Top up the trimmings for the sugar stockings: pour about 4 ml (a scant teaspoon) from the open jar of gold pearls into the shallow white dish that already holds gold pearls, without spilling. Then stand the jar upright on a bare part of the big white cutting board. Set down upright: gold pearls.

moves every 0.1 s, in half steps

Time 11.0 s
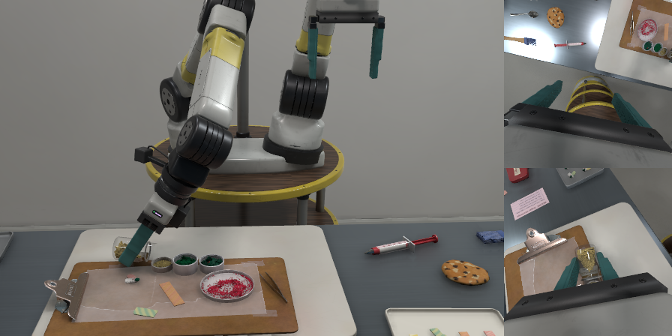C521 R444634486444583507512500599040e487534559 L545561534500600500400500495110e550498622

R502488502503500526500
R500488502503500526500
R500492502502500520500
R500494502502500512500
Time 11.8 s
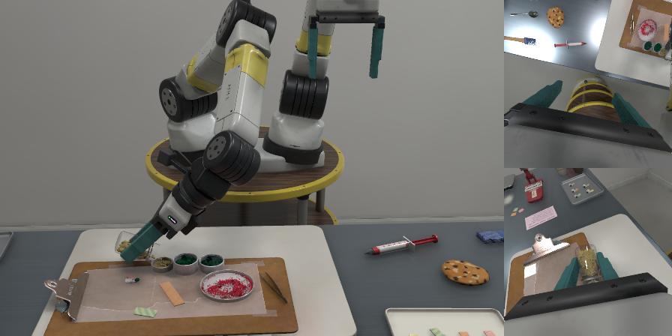C521 R444632486430571509513500599040e497541558 L545561534500600500400500495110e550498622

hold
hold
hold
hold
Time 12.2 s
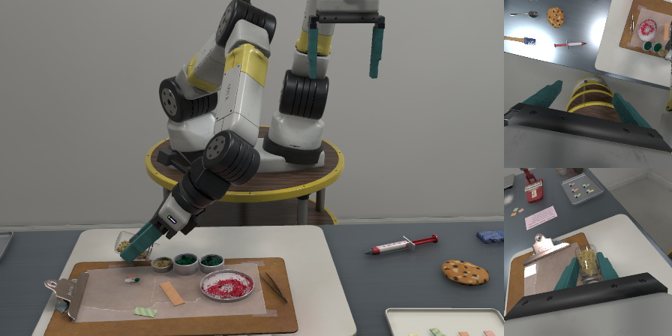C521 R444632486430571509513500599040e497541558 L545561534500600500400500495110e550498622

R498500502498500494500
R498504502498500486500
R496510504496500476500
R496512504495500466500
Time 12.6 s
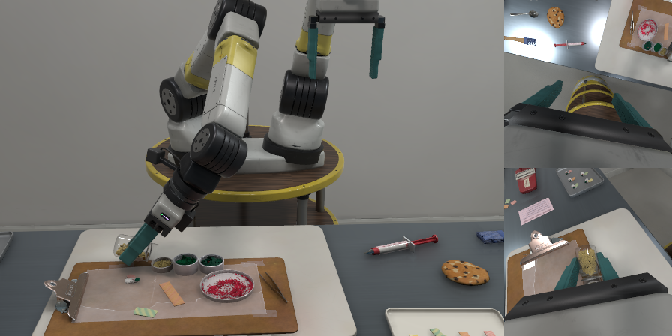C521 R444633486437578508513500599040e492537558 L545561534500600500400500495110e550498622

R498506502495500462500
R498500502495500464500
R500496500496500478500
R500496502498500492500
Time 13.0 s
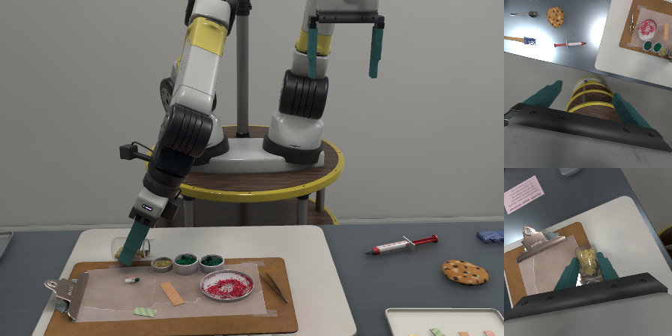C521 R443634486457590505512500599040e480530560 L545561534500600500400500495110e550498622

R500498502
hold
hold
hold
hold
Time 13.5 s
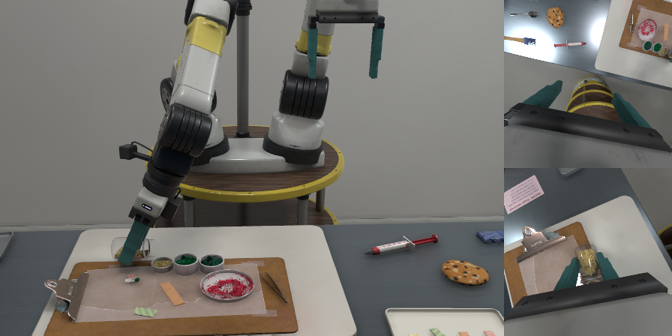C521 R443634486458591505512500599040e480529560 L545561534500600500400500495110e550498622

R500496502498500484500
R500494502497500472500
R498494502498500478500
hold
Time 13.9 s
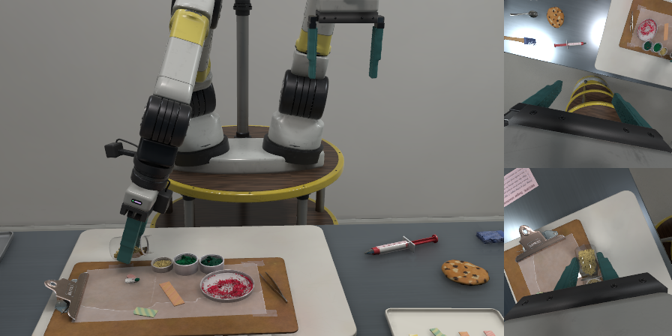C521 R443633486469595504513500599040e472526561 L545561534500600500400500495110e550498622

hold
hold
hold
hold
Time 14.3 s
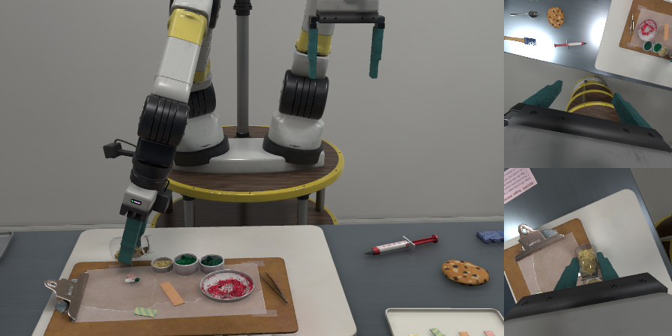C521 R443633486471596504512499599040e472526561 L545561534500600500400500495110e550498622

hold
hold
R498498504
hold
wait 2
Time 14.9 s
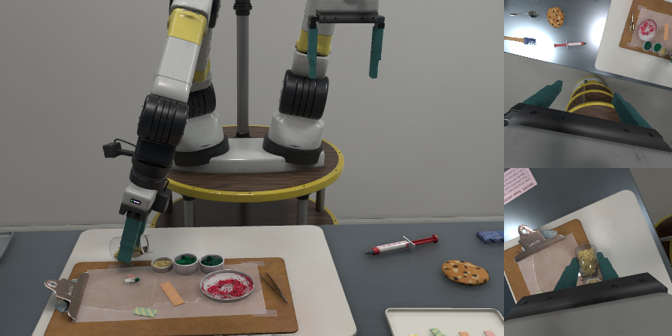C521 R443633487471596504512499599040e472526561 L545561534500600500400500495110e550498622

R500500502500500512500
R500504502501500526500
R502504500503500532500
R500502500505500532500
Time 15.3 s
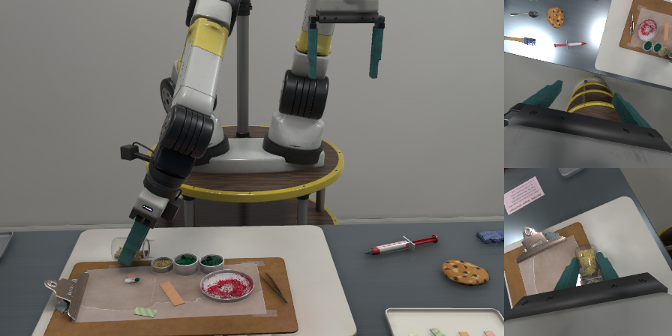C521 R443634486454589506513500599040e480530560 L545561534500600500400500495110e550498622

R500498502503500530500
R500492504503500530500
R502488502503500530500
R502488502503500530500
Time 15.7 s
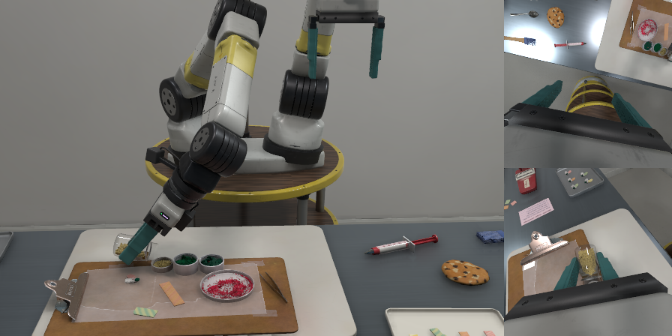C521 R443633486437578508513500599040e492537558 L545561534500600500400500495110e550498622

R502490502504500522500
R502492502502498512500
R498496502500500506500
R498498502500500502500
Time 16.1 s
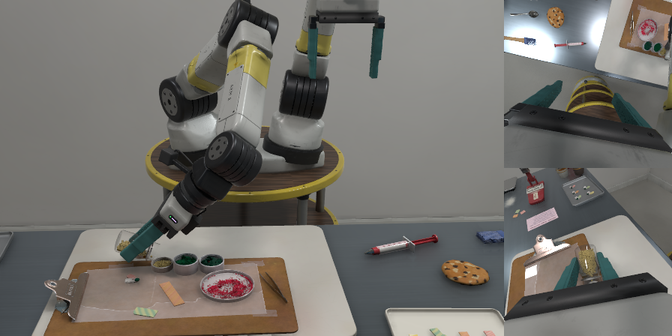C521 R444632486429570509512500599040e498542558 L545561534500600500400500495110e550498622

hold
R500498502500500500500
hold
R498500502
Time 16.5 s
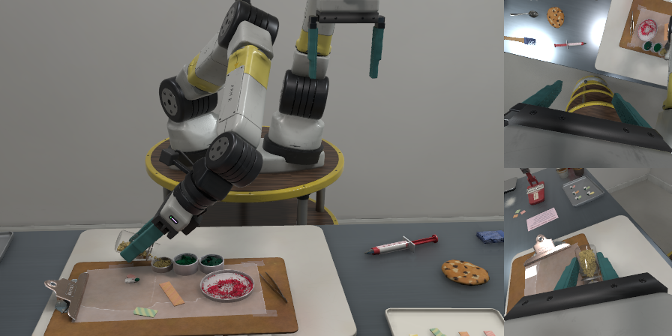C521 R444632486429569509512500599040e498542558 L545561534500600500400500495110e550498622

R496504502498500488500
R496510504497500474500
R496512504495500466500
R496510502495500464500
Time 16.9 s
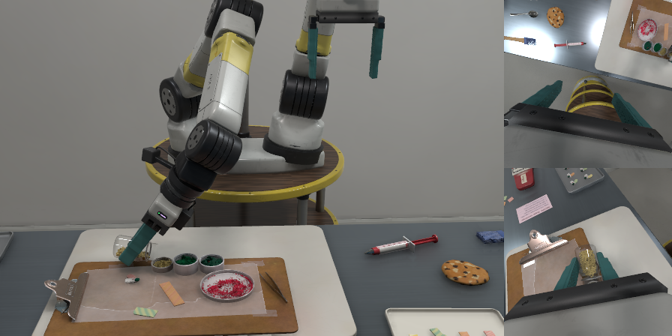C521 R443634486443582507512500599040e491536558 L545561534500600500400500495110e550498622

R498504502497500466500
R500498502497500470500
R500496502
R500498502498500494500
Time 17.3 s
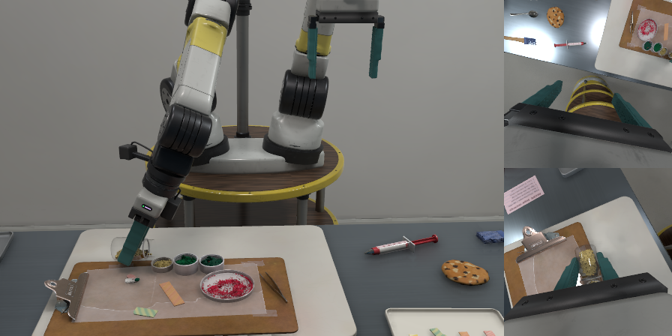C521 R443634486458590505512500599040e480530560 L545561534500600500400500495110e550498622

hold
R498498502500500500500
hold
hold
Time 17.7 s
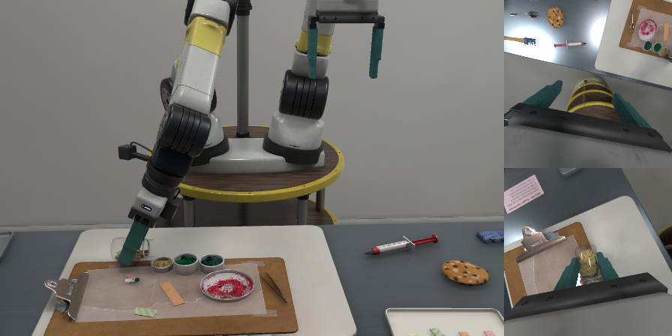C521 R443634486458591505512500599040e480529560 L545561534500600500400500495110e550498622

hold
R500494502498500484500
R502492502497500472500
R498492502496500478500
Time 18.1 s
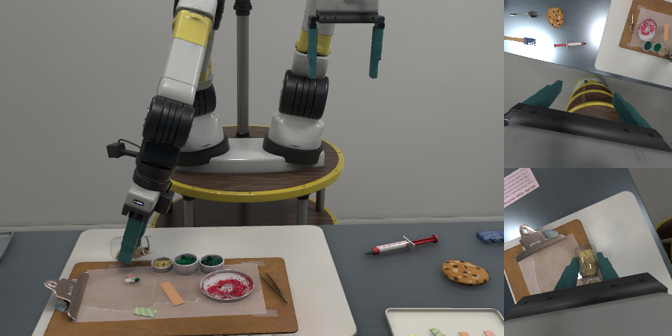C521 R443633486468595504512500599040e474527561 L545561534500600500400500495110e550498622

hold
hold
R500500502
hold
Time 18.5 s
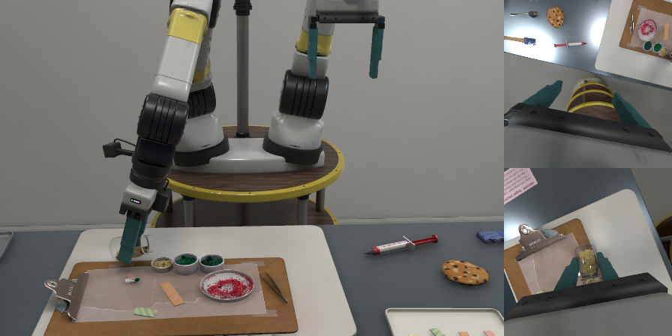C521 R443633486471596504512500599040e472526561 L545561534500600500400500495110e550498622

hold
R496502504502500514500
R492504504503500526500
R498504504503500532500
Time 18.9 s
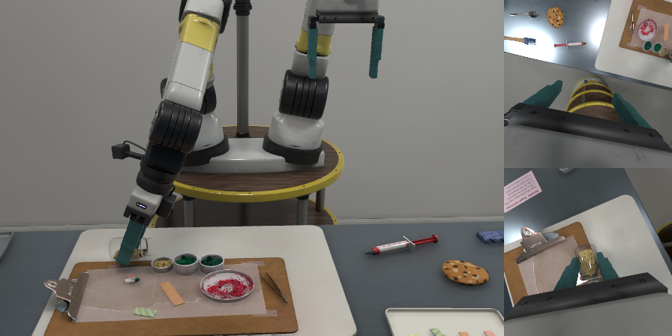C521 R442634487460591505512500599040e477528560 L545561534500600500400500495110e550498622

R500502504503500532500
R500498502503500532500
R500492502503500530500
R502488502503500530500
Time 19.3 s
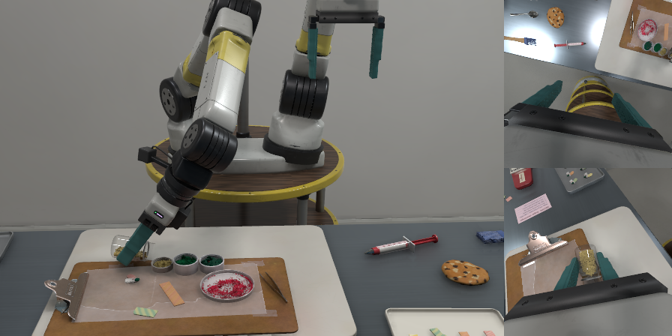C521 R442634487442581507512500599040e490535559 L545561534500600500400500495110e550498622

R502486502503500530500
R502490502504500522500
R502494500502500512500
R500496502500500506500
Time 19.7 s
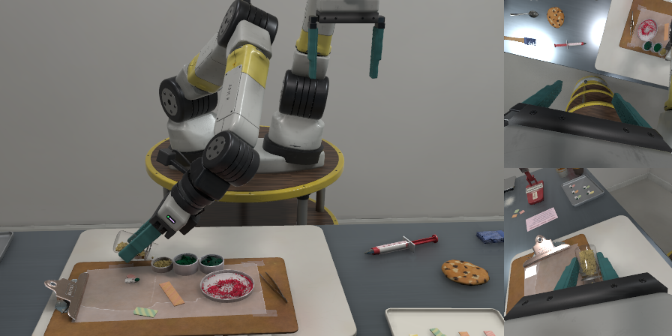C521 R443632486429570509513500599040e498541558 L545561534500600500400500495110e550498622

hold
hold
hold
R498498502500500502500
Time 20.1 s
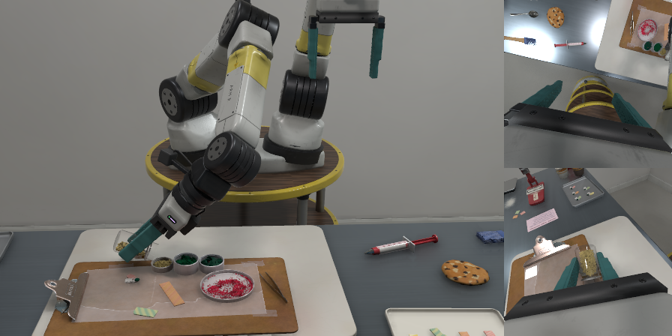C521 R443632487428569509512500599040e498542558 L545561534500600500400500495110e550498622

R498500502500500500500
R498504502498500488500
R496508502497500474500
R494512502497500466500e434460501
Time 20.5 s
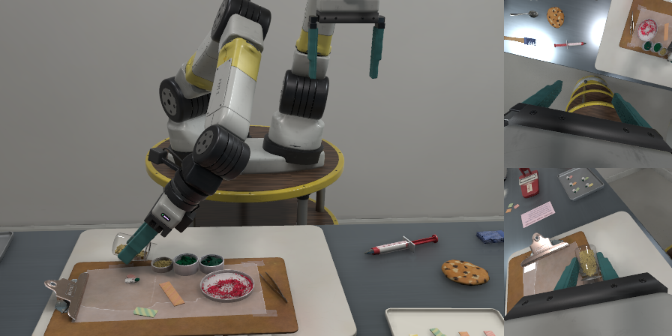C521 R443633486437577508512500599040e494538558 L545561534500600500400500495110e550498622

R496512502495500464500
R498506504495500466500
R500498502497500470500
R500496502498500482500
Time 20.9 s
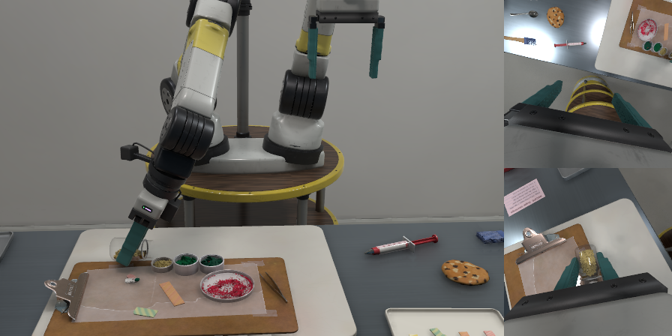C521 R442634487457590506512500599040e480530560 L545561534500600500400500495110e550498622

hold
hold
hold
hold
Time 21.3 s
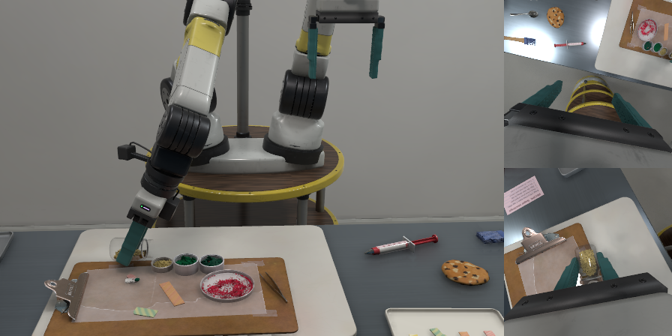C521 R442634487458590505512500599040e479529560 L545561534500600500400500495110e550498622

hold
hold
hold
hold
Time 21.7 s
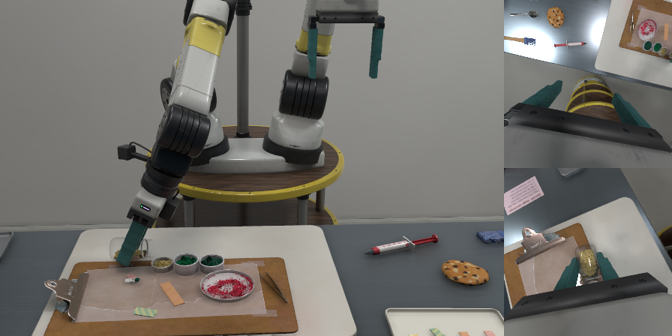C521 R442634487458590505512500599040e479529560 L545561534500600500400500495110e550498622

hold
hold
R500494502498500484500
R500490502497500470500
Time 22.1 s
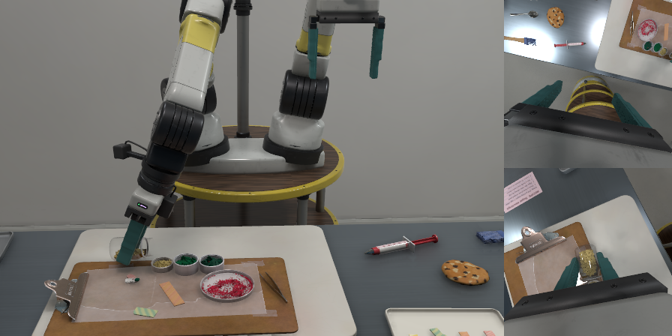C521 R443634487464593505512500599040e477528560 L545561534500600500400500495110e550498622

R500492502496500478500
R500496502498500492500
hold
R500500502
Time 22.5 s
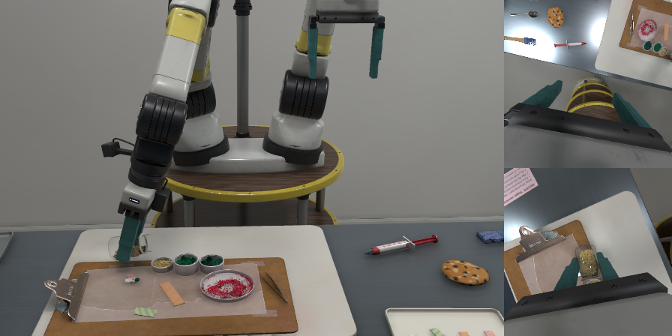C521 R443633486471596504512500599040e471526561 L545561534500600500400500495110e550498622

hold
R500498502
hold
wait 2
R500502502502500510500
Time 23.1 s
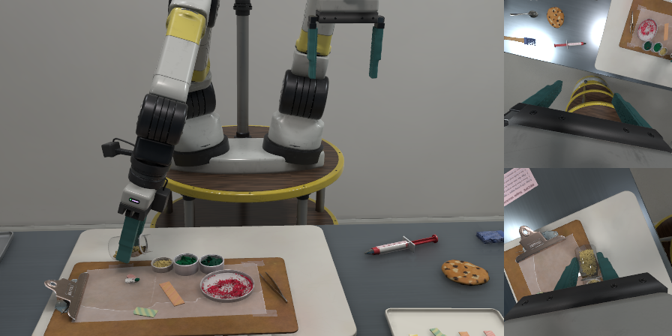C521 R442633486470595504512500599040e471526561 L545561534500600500400500495110e550498622

R500506502504500522500
R500504500503500528500
R500502502501500528500
R500500502501500526500
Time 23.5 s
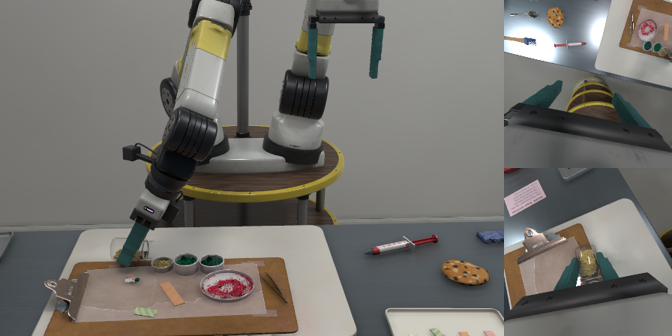C521 R443634486452587506512500599040e481531559 L545561534500600500400500495110e550498622

R500496502503500526500
R500492502503500526500
R502490502503500526500
R502488502503500526500
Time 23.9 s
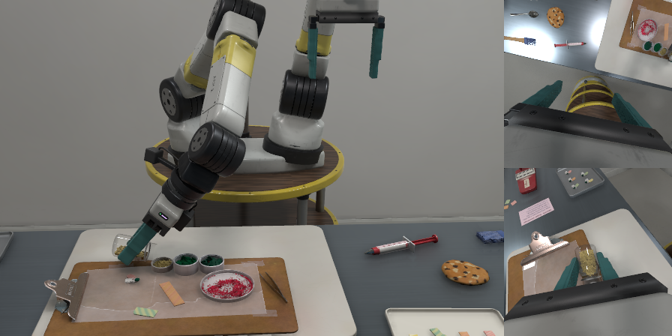C521 R443633486438578508512500599040e492537558 L545561534500600500400500495110e550498622

R502488502503500526500
R500490502502500520500
R500494502502500512500
hold
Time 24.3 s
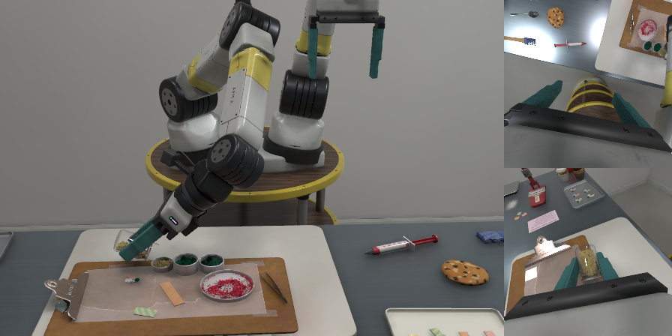C521 R444631486427567509513500599040e499543557 L545561534500600500400500495110e550498622

R498498502500500502500
hold
R500500502
R498504502498500492500
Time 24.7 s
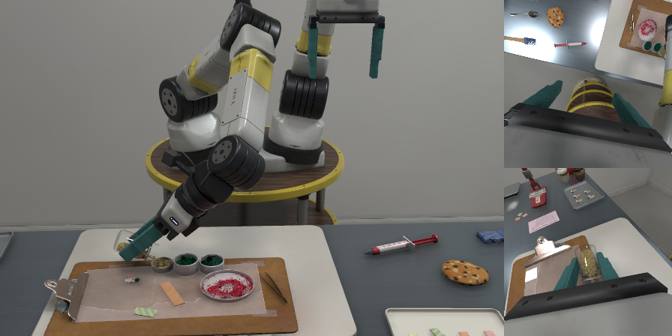C521 R444631486427567509512500599040e499543557 L545561534500600500400500495110e550498622

R498508502496500480500
R496510504497500470500
R496510504497500464500
R496508502495500462500
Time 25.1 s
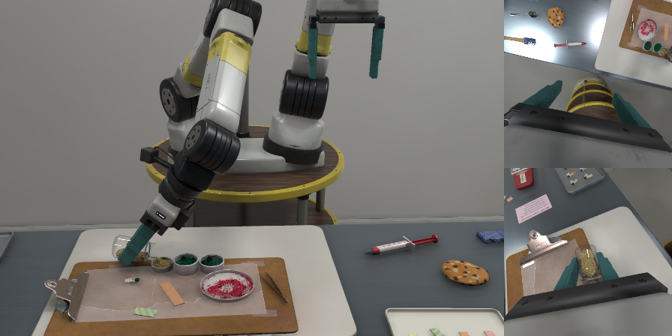C521 R443634486444582507513500599040e490536558 L545561534500600500400500495110e550498622

R496502502495500464500
R498498502497500474500
R500498502498500486500
hold
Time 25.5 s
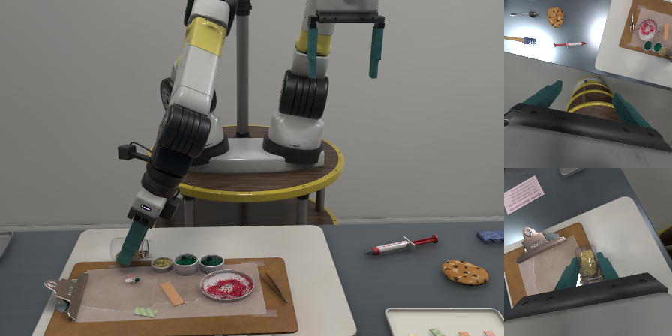C521 R443634486458591506512500599040e479530560 L545561534500600500400500495110e550498622

hold
hold
hold
hold
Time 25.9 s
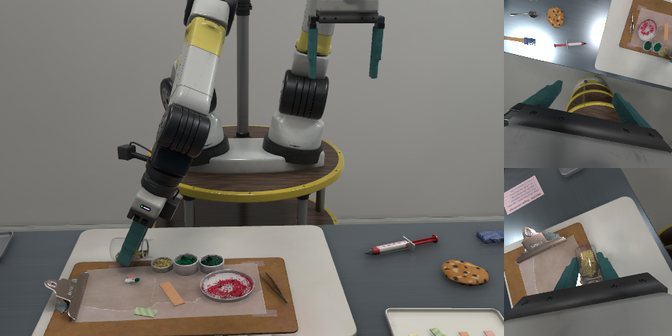C521 R443634486458591506512500599040e479530560 L545561534500600500400500495110e550498622

hold
R498496504498500484500
R498492504497500472500
R498492504496500478500
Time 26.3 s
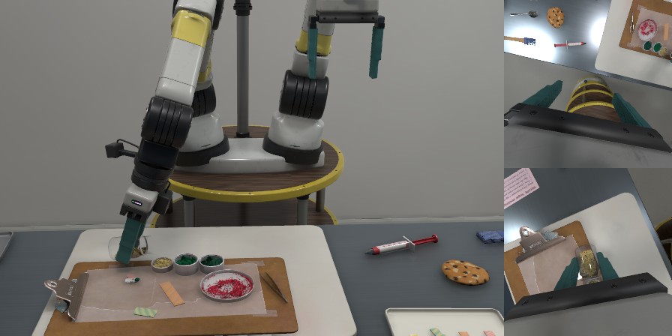C521 R442633487469595504513500599040e473527561 L545561534500600500400500495110e550498622

R500496502
hold
hold
hold
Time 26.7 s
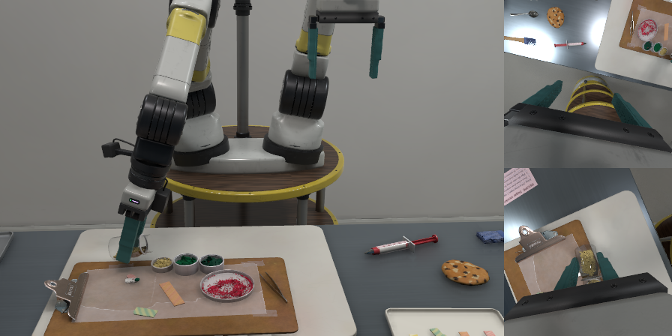C521 R443633486471596504512500599040e471526561 L545561534500600500400500495110e550498622

hold
hold
R498498504
hold
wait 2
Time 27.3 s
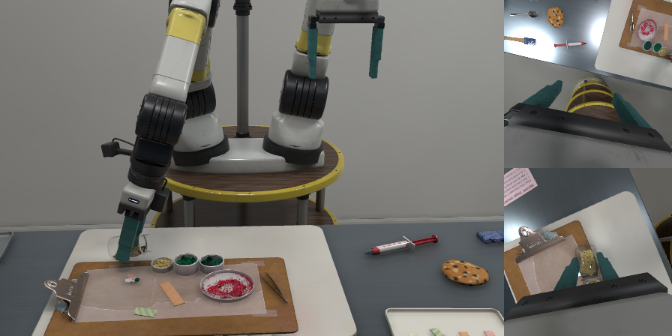C521 R442633487471596504512500599040e471526561 L545561534500600500400500495110e550498622

R502488500498500490500
R504476502496500480500
R506468506497500472500
R508466508497500466500
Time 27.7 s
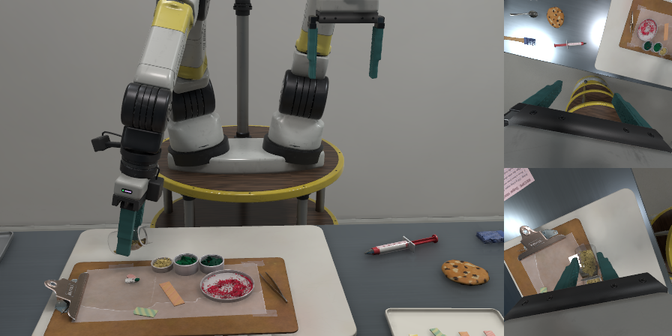C521 R443629487483599502512500599040e464522564 L545561534500600500400500495110e550498622

R508468512495500464500
R510472518495500462500
R510476524495500462500
R509480528497500464500
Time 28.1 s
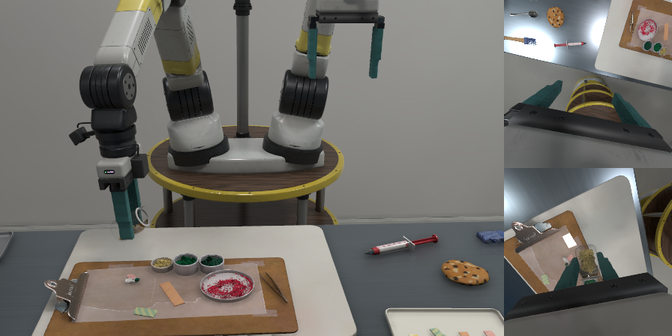C521 R445623490511599498512500599040e451517570 L545561534500600500400500495110e550498622

R509486532497500464500
R509490534495500462500
R509492536495500462500
R509496536497500464500
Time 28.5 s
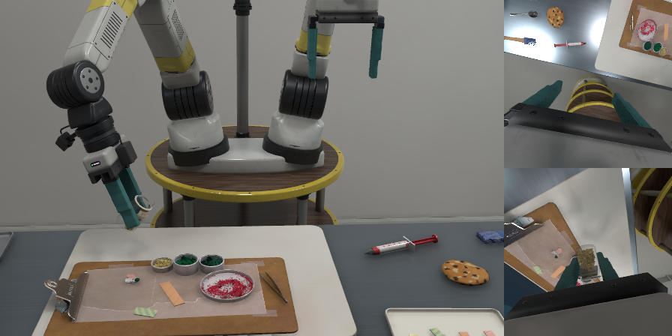C521 R447621497538592495512500599040e440515576 L545561534500600500400500495110e550498622

R507502536497500464500
R507506534495500462500
R507508532495500462500
R507510532495500464500
